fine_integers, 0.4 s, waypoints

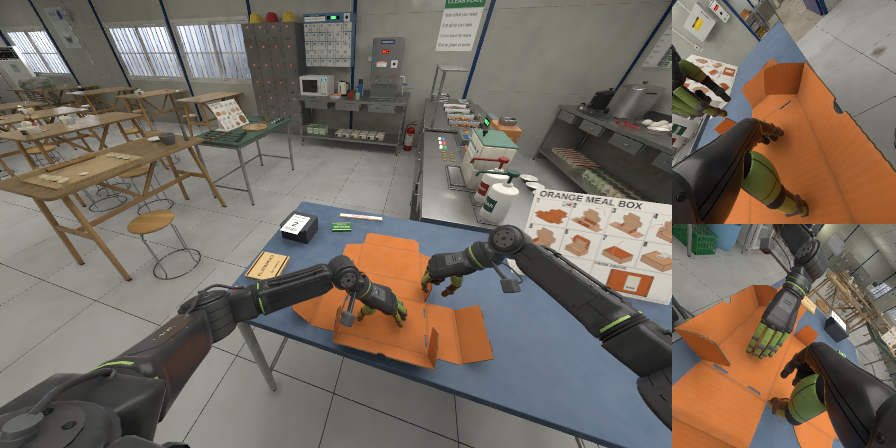R 545 -129 103, 3 1 -100, -4 100 0, 19, tips 15 23 124, 15 70 125, 7 43 74, -10 40 66, -21 39 59. L 470 4 15, 9 -1 -100, -17 99 -2, 96, tips 15 11 123, 21 -106 124, 4 -106 125, -13 -107 122, -28 -104 102. Base. Camera 104 24 625, 76 23 -61, 29 -96 0
54528,-12860,10345,-660,31137,86,1887,1499,2277,12419,1525,7014,12536,669,4314,7445,-1020,4038,6594,-2111,3880,5946,46975,365,1506,-2589,30426,-232,9600,1515,1064,12285,2146,-10594,12413,429,-10605,12538,-1252,-10685,12156,-2813,-10441,10220,0,0,0

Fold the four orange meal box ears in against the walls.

62706,-12410,10291,-662,29314,91,1771,1505,2515,12420,1521,6773,12536,667,4313,7455,-1023,4036,6598,-2078,3884,5958,46574,1124,-133,-2588,30627,578,8663,1525,783,12337,2142,-10611,12438,579,-8409,12770,-1257,-10692,12153,-2816,-10435,10224,-3,2,2
